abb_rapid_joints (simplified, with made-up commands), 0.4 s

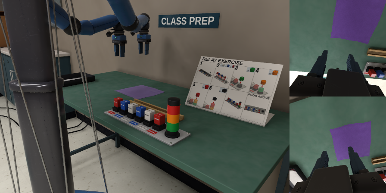R joints 8 50 51 0 -101 35, 695 -307 253, 0 1 -100, -69 -72 -1, 53. L joints -39 46 59 0 -105 -5, 547 -165 252, 0 1 -100, -69 -72 -1, 52. Torso joints 830. Base. Camera -846 -471 436, 94 9 -31, 10 -99 1
T_ROB_R: MoveAbsJ [8.4,50.5,50.5,0.4,-101.1,35.4], v10, fine, tool0;
T_ROB_R: g_MoveTo 53.4;
T_ROB_L: MoveAbsJ [-39.1,46.2,58.7,-0.2,-105.1,-4.8], v10, fine, tool0;
T_ROB_L: g_MoveTo 52.5;
Set_torso [830.2];
Set_base [0.0,0.0,0.0];

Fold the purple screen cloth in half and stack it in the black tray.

T_ROB_R: MoveAbsJ [8.3,50.7,50.2,0.2,-100.9,35.6], v150, fine, tool0;
T_ROB_L: MoveAbsJ [-38.9,46.1,58.7,-0.1,-105.1,-4.9], v150, fine, tool0;
Set_base [-33.7,-43.5,0.0];
